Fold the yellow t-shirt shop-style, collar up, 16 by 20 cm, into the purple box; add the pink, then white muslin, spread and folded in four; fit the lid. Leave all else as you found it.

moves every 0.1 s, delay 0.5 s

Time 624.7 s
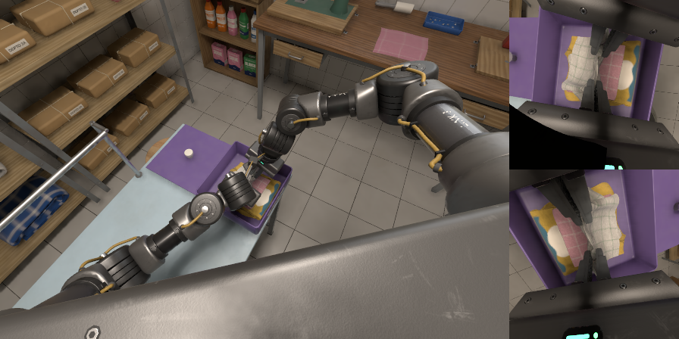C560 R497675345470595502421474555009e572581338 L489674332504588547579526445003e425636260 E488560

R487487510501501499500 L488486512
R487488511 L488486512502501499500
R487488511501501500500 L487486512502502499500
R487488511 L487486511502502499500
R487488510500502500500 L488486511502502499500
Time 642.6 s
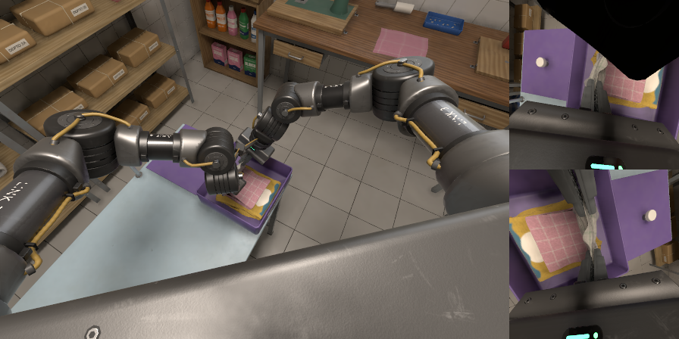C560 R490672352458591500423465554003e573580338 L480668337496586551577536446003e426585310 E488560

R512512492499500498500 L514514490499500498500
R513511492499500498500 L514513491499500498500e505514493
R512510492499500498500 L514513490498500498500
R511509493498500498500 L513513491498500498500
R510509493498500498500 L513513490499500498500
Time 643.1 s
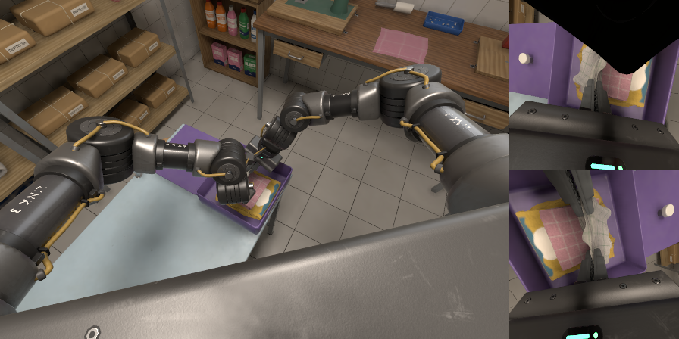C560 R496678348461592498422468554003e576584337 L486675333498587549578532446003e431590308 E488560

R510509493499500498500 L513512490499500498500
R509507494499500498500 L510510492499500498500
R507504496 L507507495
L503504497
L501501498499500500500
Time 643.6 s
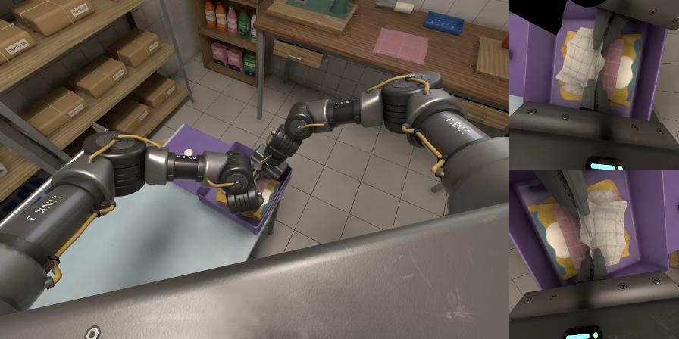C560 R501683344464593496422472555003e578586335 L493682328501588547579528445003e435596305 E488560

hold
hold
hold
hold
R500500499502500503500 L500501499501500503500
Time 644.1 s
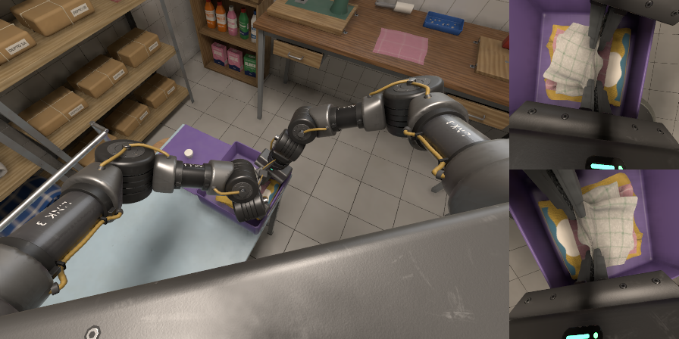C560 R505686342466594495421474555003e579587334 L497685326503589546579526445003e436599304 E488560

R500501499504500505510 L500502499502499506505
R502501498503500505506 L502502498502499505500
R503500497502500503516 L504500498501500503508
R503500497 L503500499
R503500497500500500514 L502500499500500501506
R504500498500500500500 L502500498
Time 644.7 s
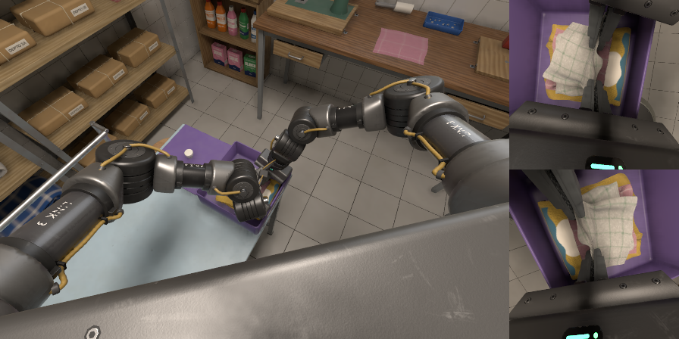C560 R505686342464593496421472555003e582588333 L497686325501588547579528445003e440599303 E488560

R504500497500500500508 L503500498500500500506
R505500497 L503500498
R505500497500500500507 L503500498500500500505
R504500498 L503499498
R503500498
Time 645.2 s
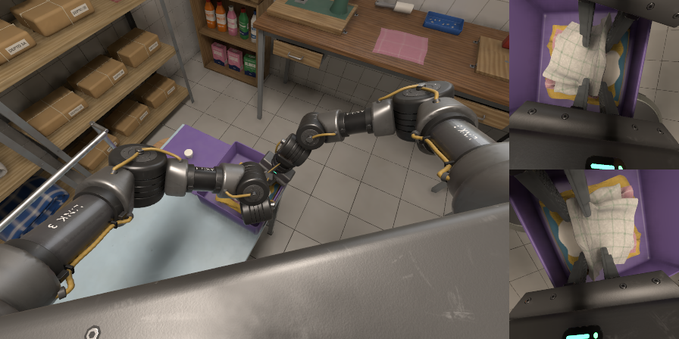C560 R506686341460592498423468554027e586589332 L498686325497588548577532446019e443600302 E488560

R502500498
Re500496502 L500500500
hold
R500499500 L501499499
R502495499499500499500 L502494499500500499500e501496502
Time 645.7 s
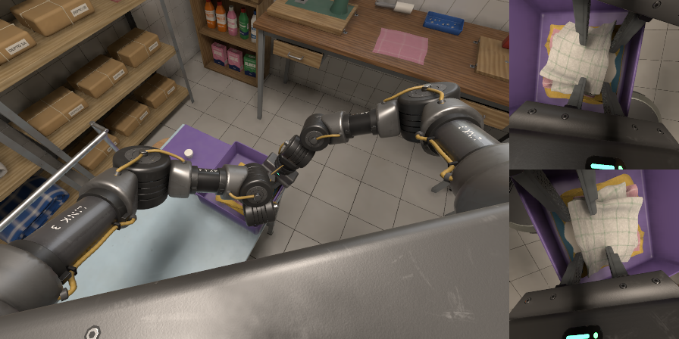C560 R508687340460592499423467554042e588589332 L500686324497588548577532446030e444601302 E488560

R505488498499500498500 L503488498499500498500e499494504
R508479499498500497500 L505480497498500496500e496492506
R510474500497500495497 L505475496497500495500e494490507
R507472504496503494500 L500471495496501496500e493482511
R502475509496506494500 L494472493496502497500e491476514
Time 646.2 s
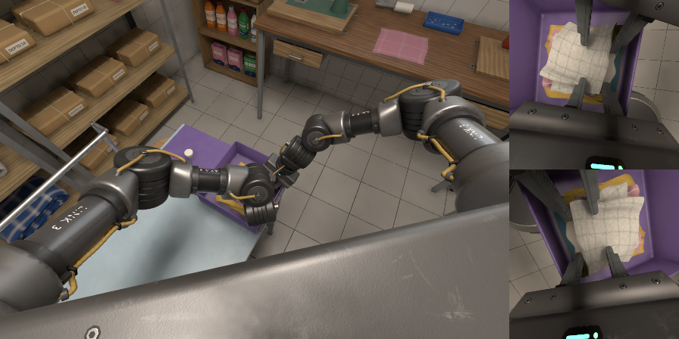C560 R509686339460592498423467554042e588587332 L500686323497588548578532446030e444600302 E488560

R497478513496510494500 L488476489497502497500e489472515
R495482514496512494500 L484479485497503498500e489467516
R494485515497514495500 L480482483497504499500e490464515
R493487514497515495497 L479484482497504499500e491463514
R493489514497516495500 L478487481498504499500e492464512
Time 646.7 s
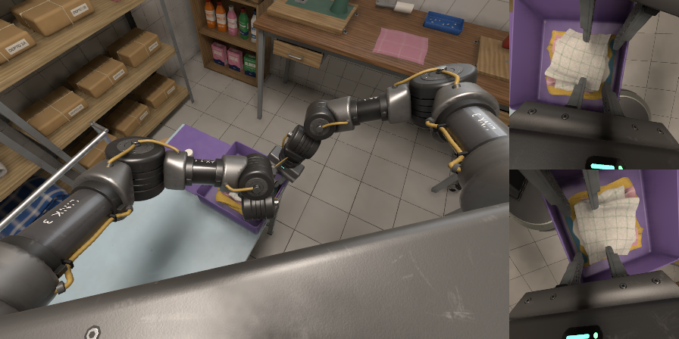C560 R512675340467594495422476558039e588578336 L501674322503590544579525444030e441593307 E488560

R491492512497516496500 L477489481498504500500e490472509
R490495511497516496500 L476491481497504500500e485483504
R489497509497516496500 L476493480497505500500e481490502
R489499508497515496500 L476494480497506501500e484486504
R488500507497515496497 L475495481497506501500e486483503
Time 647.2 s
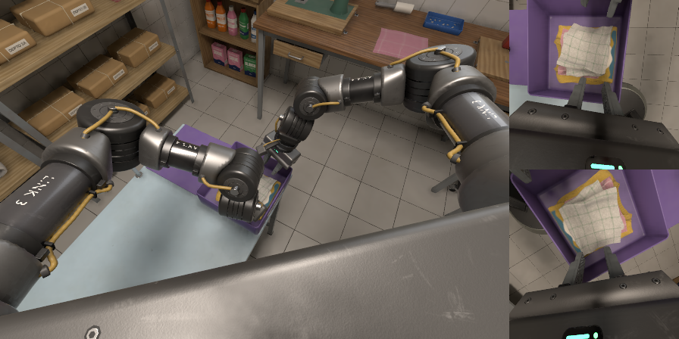C560 R510667347475597496436486575036e581572339 L493664314509592539576519438030e436576314 E488560

R489500506497515496500 L475495481497506501500
R489500506498515497500 L475496481497507501500
R489500506498515497500 L475496481498507501500
R489500506498515497500 L475497481498507501500
R489499506498515497500 L475498481498507501500
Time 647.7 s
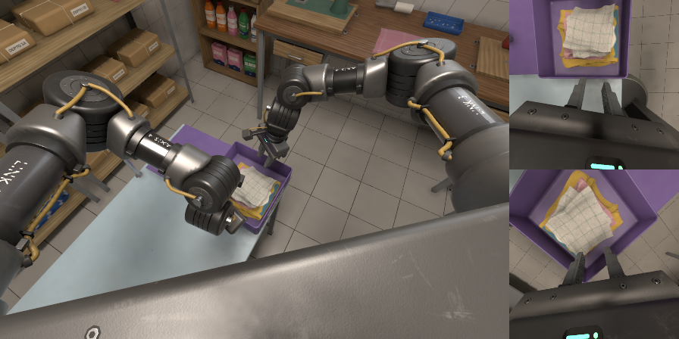C560 R505665352480598497458495591036e572572341 L481660304512593534570517431030e429568316 E488560

R490500505498515497497 L475498481498508501500
R490500505498514498500 L474498481498508502500
R489500505498514498500 L475499482499508502500
R492500505499511499500 L481500485499506501500
R494500503499507499500 L487500489499504501500
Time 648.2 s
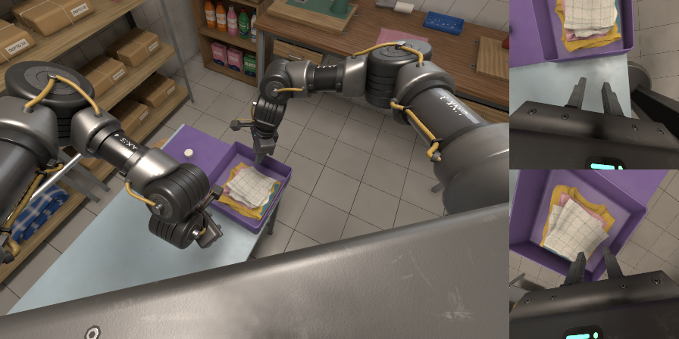C560 R499665355485599497484501599033e563573341 L468658294514595529561515422030e416567314 E488560

L493500495
R500499500500501500500 L498500499500501500500
R501500500
L501500500500500500500
hold
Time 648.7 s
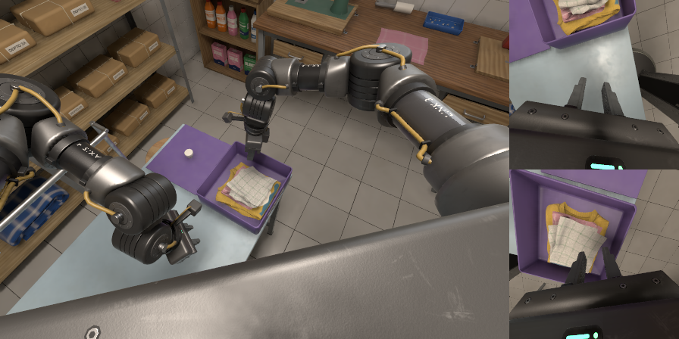C560 R495665358488599497507504600030e556575341 L456658286516596525551514415030e403569310 E488560

hold
hold
R500500498500503499500
R499501497499507498503
R498504494499512497500
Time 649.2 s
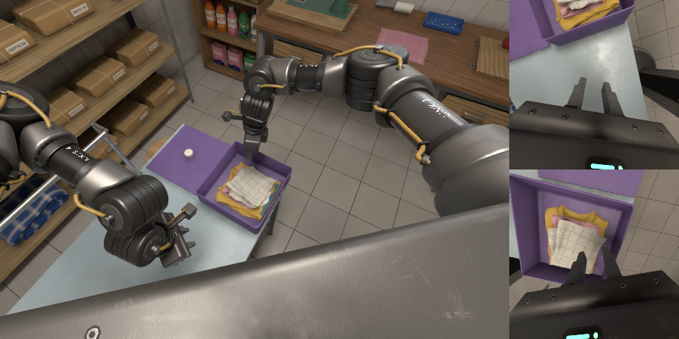C560 R494665358488599497509504600030e556575341 L455658285516596525550514414030e402570310 E488560

R498506493498515497504
R498509492498516496500
R498510492498516496500
R498512492499516496500
R498514493499517497504
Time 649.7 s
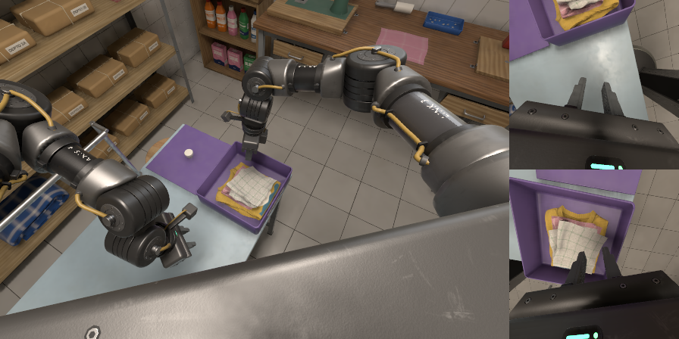C560 R494666357490599497517505598033e554576340 L455658285516596525550514414030e402570310 E488560

R498516493499517498500
R498517493499517498500
R498519493499516498500
R498520494499516498503
R497522494499516498500
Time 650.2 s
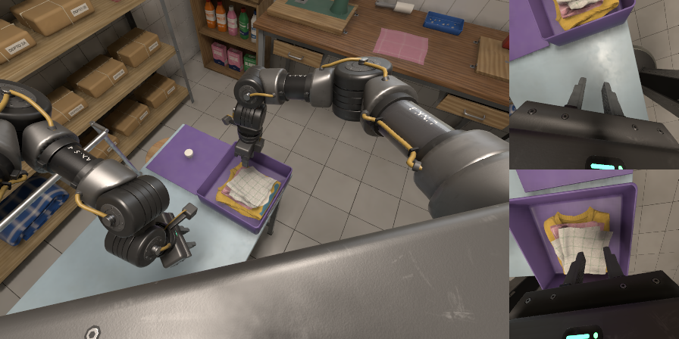C560 R493671353495600496545505589038e550581338 L455658285516596525550514414030e402570310 E488560

R497523495500515499500
R498519496500511500500
R499513498500507500500
R499508500
R500507500
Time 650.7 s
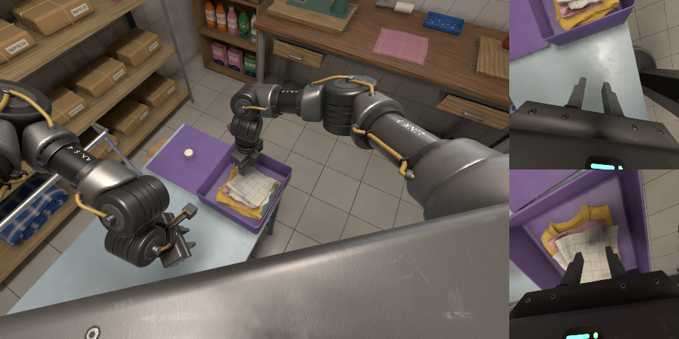C560 R492681350498600495569505573041e545588334 L455658285516596525550514414030e402570310 E488560

R500506500
R500505499
R500505500
R501505500
R500503500
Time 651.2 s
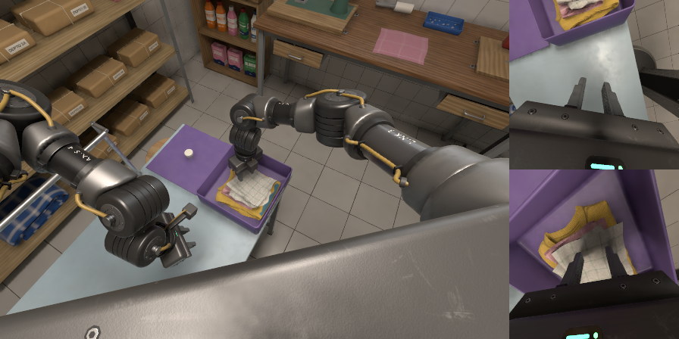C560 R491688349497600495577505564041e543593332 L455658285516596525550514414030e402570310 E488560

hold
hold
R500500500
hold
hold
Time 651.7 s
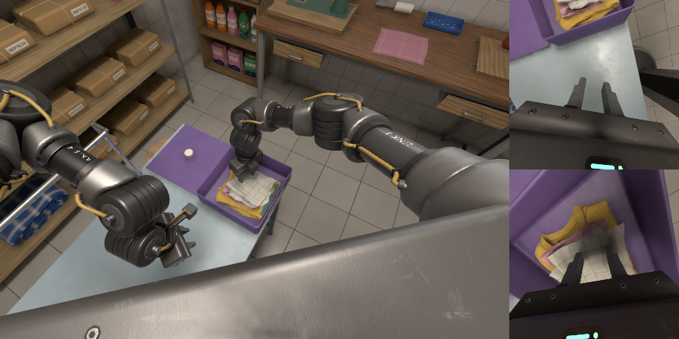C560 R491690349497600495576505564041e543594331 L455658285516596525550514414030e402570310 E488560

R499500499500499500500
R497501498500497500500
R495501498500496500500
R495500498500495500500e494496501
R495499498500495500500e496496500
R495499498500495501500e495497501
R496500497500496500500
R497500498500496500500
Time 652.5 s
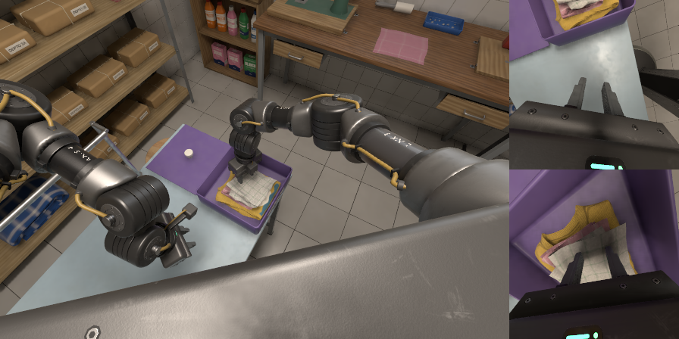C560 R490691348497600495574505567041e541594330 L455658285516596525550514414030e402570310 E488560

hold
hold
hold
R500502500
R500503499
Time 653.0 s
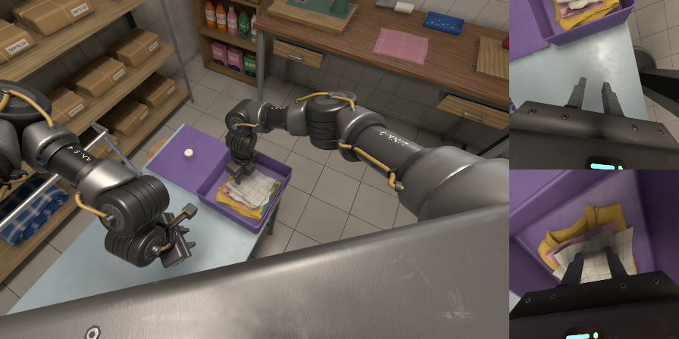C560 R488691347498600495569505573041e539593331 L455658285516596525550514414030e402570310 E488560

R500504499
R500503499
R498502499500498500500
R497501499501497500500
R496500498501496500500
R496500497500496500500
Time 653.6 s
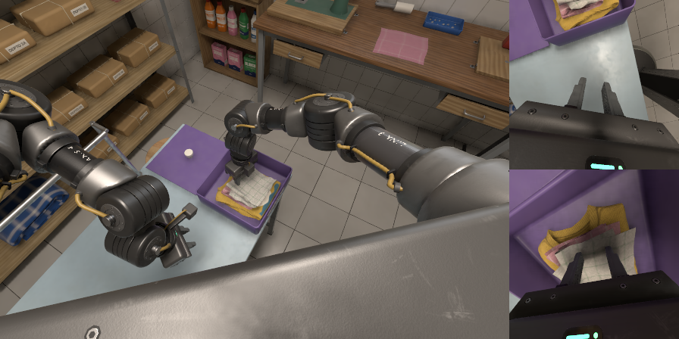C560 R487692347497600495568505573041e538593330 L455658285516596525550514414030e402570310 E488560

R496500497500496501500
R496500497500496501500
hold
hold
hold
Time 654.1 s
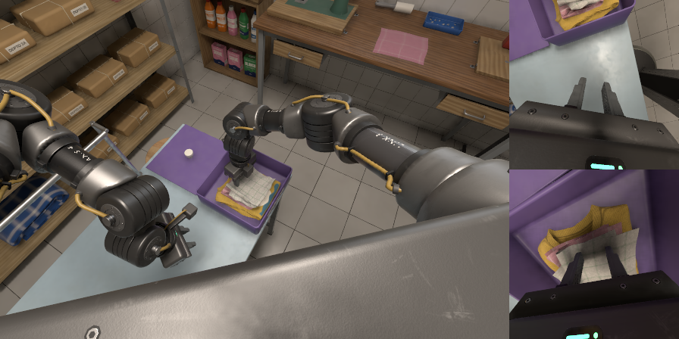C560 R486692346498600496564505576041e537593330 L455658285516596525550514414030e402570310 E488560

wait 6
R500496500
R500492500
R500490500
R500490500
R500490500
R501489501
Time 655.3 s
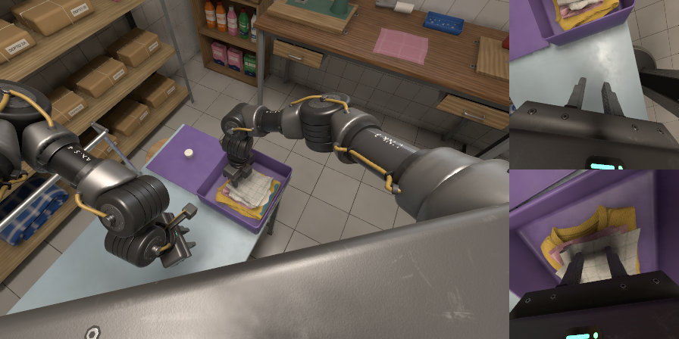C560 R485692346497600496562505579041e537593330 L455658285516596525550514414030e402570310 E488560

R502488501500499499500
R503486502500499499503
R504480504501498500500
R506475507501498500505
R508473509501497500500e510478512
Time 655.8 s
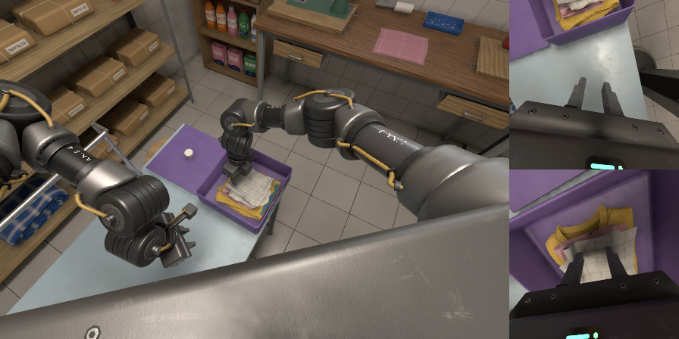C560 R485687346497600496562505579041e539591332 L455658285516596525550514414030e402570310 E488560

R510474509501497499503e508474512
R511473511501497499500e509474511
R512475512501497499500e510479509
R513477514501496499500e510478508
R514478516501496499505e510475508
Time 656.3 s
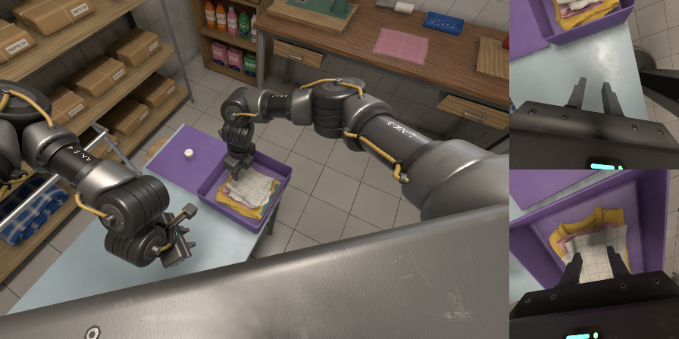C560 R487678348498600497560504580046e543584336 L455658285516596525550514414030e402570310 E488560

R514479517501496500500e511478507
R515481517501496499500e511482505
R512486514e508488503
R508491509500498499500e504490502
R504496504500499500500e504496501
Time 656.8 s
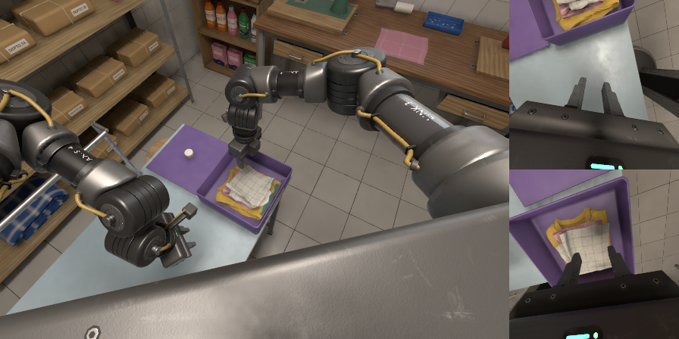C560 R493665354499600499554501584054e548572341 L455658285516596525550514414030e402570310 E488560

hold
R500500500
hold
hold
R501500500
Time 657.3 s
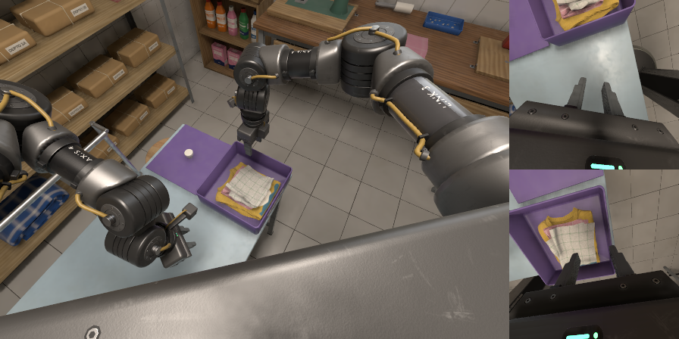C560 R499658361500600500550500587054e551566342 L455658285516596525550514414030e402570310 E488560

R502500500 B500500501
L499500499 B500500503
R502500499 B500500505
R503500499500501500500 L498500499500499500500 B500500507
R504500500 L498500499 B500500508
R506500500500501500500 L498499498500499500500 B500500509
R508500500500502500500 L498499498 B500500511
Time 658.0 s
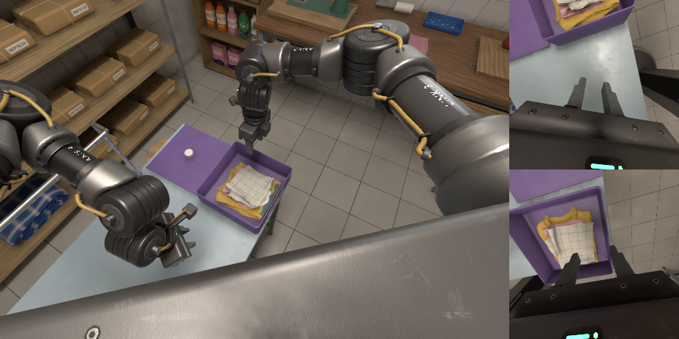C560 R499658361500600500550500587054e552566342 L455658285516596525550514414030e402570310 E488560

R510500500 B500500512
R511500500500502500500 L498500499500499500500 B500500514
R512500499500502500500 B500500515
R514500499500503500500 L498500499500499500500 B500500516
R515499499500503500500 L498500499 B500500517
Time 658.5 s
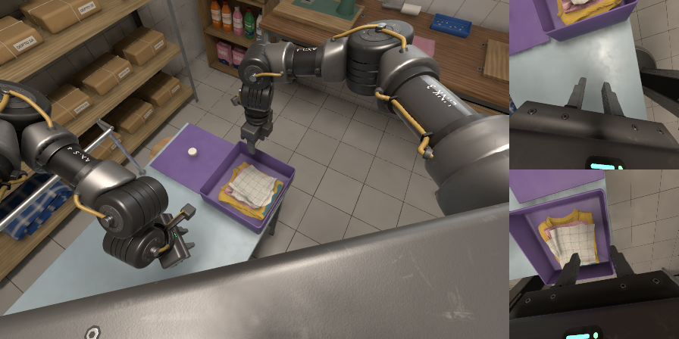C560 R502658361500600500551500586054e554566343 L454657284515596525551514415030e402570309 E488560

R517499500500504500500 L499500499 B500500519
R517500499500504500500 L499500498 B500500520
R519500499500504500500 L499500498500499500500 B500500520
R520500498500504500500 B500500521
R522500498500504500500 L499500499 B500500523
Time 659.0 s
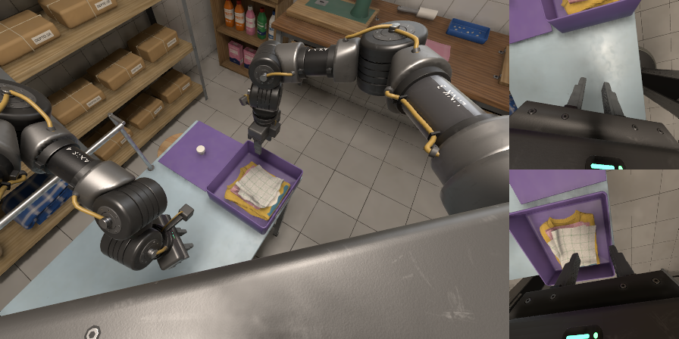C560 R508658361500600500555500584054e561566343 L454657284515596525552514416030e401570309 E488560

R522500497500504500500 L499500499 B500500524
R523500496500505500500 B500500524
R524500496500505500500 B500500523
R525500495499505500500e524497496 L499500500 B500500524
R525500495499505500500 L499500500500499500500 B500500525
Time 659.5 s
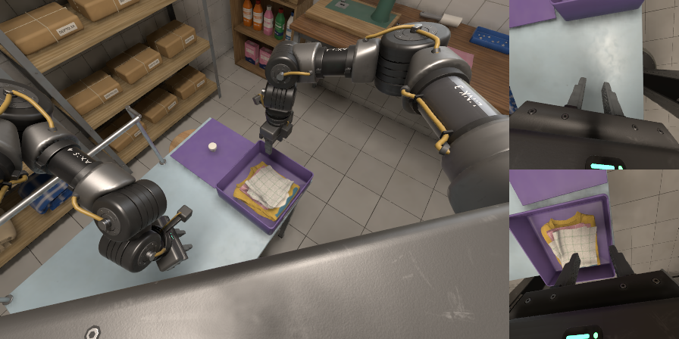C560 R517658360500600500561500580054e570567343 L453657284515596525553514416030e402570309 E488560

R525500495500505500500 L499500499 B500500526
R525500494500505500500 B500500525
R525500493500506500500 B500500525
R526500492500506500500 B500500525
R526500492500505500500 B500500525
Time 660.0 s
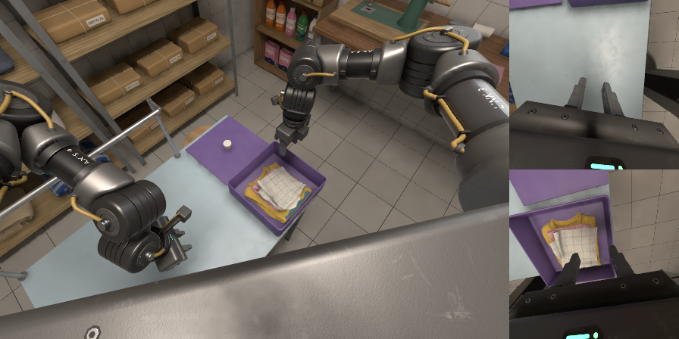C560 R529657358500600500567500574054e582566341 L452657283515596525553514416030e401570309 E488560

R525500492500505500500 B500500525
R525499492500505500500 B500500525
R525499492500505499500 B500500525
R525500491500505499500 B500500524
R523500490500505500500 L501500500 B500500523
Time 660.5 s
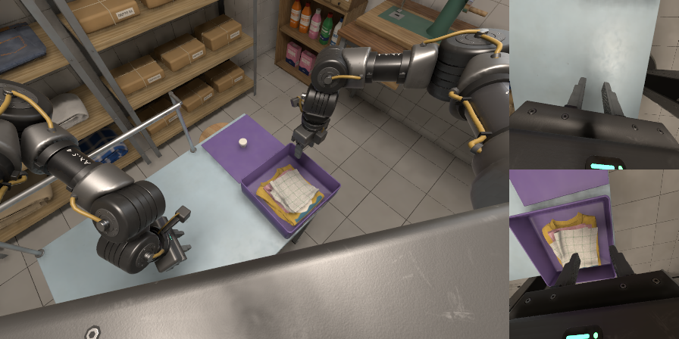C560 R542658355500600500574500567054e595566337 L452657283515596525553514417030e401570309 E488560

R523500490500506500500e522497488 L501500501 B500500522
R523500490499505500500e520494489 L502499501500501500500 B500500521
R522500490499505500500 B500500520
R520500490500505500500 L501500500 B500500519
R519500490500504500500 B500500519
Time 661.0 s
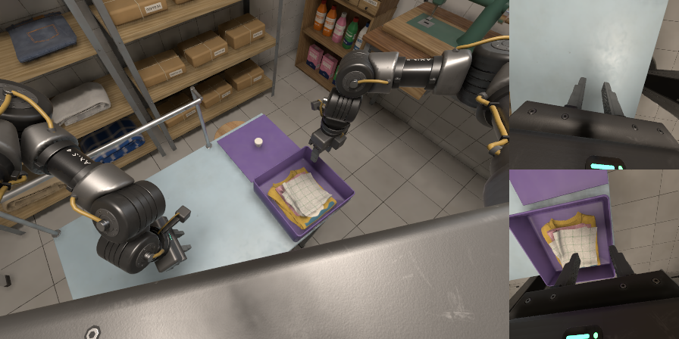C560 R555657351500600500579500561054e607566331 L452657283515596525553514417030e402570309 E488560

R518500490500504500500 L501500501 B500500517
R517500491500504500500 B500500516
R516500491500504500500 L501500501500501500500 B500500514
R515500491500503500500 L501500501 B500500514
R513500492500503500500 L501500501 B500500512
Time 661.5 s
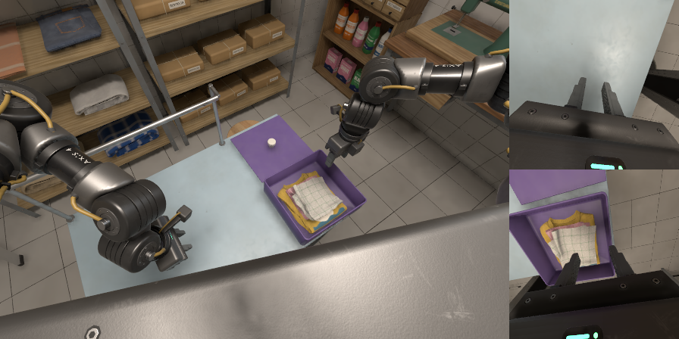C560 R565658346500600500585500553054e617564325 L453657284515596525553514416030e402570309 E488560

R512499493500503500500 L501500501 B500500511
R511499493500503500500 L502500501500501500500 B500500509
R511500493500502500500 L502500501 B500500508
R509500494500502500500 L502500501 B500500506
R507500496 L502500501500501500500 B500500504
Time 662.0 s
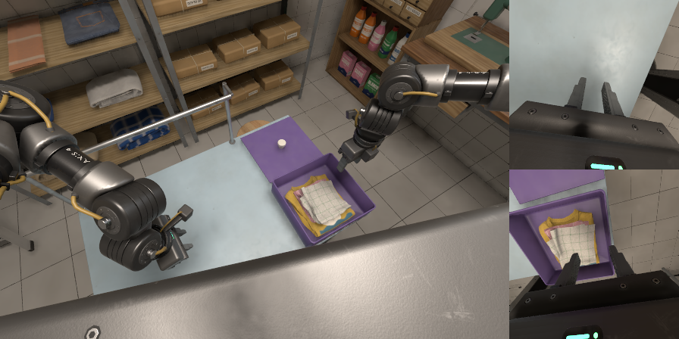C560 R574658341500600500588500548054e624564319 L453657284515596525552514416030e401570309 E488560

R505500497500501500500 L502500501 B500500503
R504500497500501500500 L502500501
R503500497
R503500498500501500500 L501499501500501500500
hold
